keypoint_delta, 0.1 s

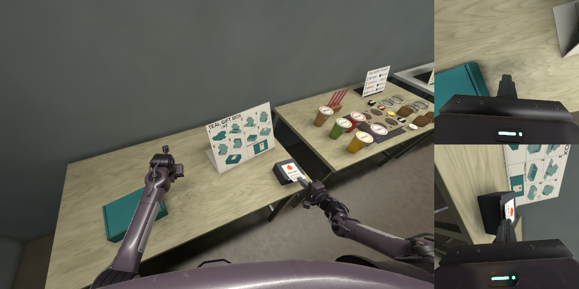R 420 768 404, -27 38 88, -11 -93 36, 0. L -203 711 390, -3 97 26, 99 0 12, 0. Base. Camera 861, 0 77 64, 100 0 0

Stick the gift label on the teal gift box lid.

R500493501500499500500499500 L500500500
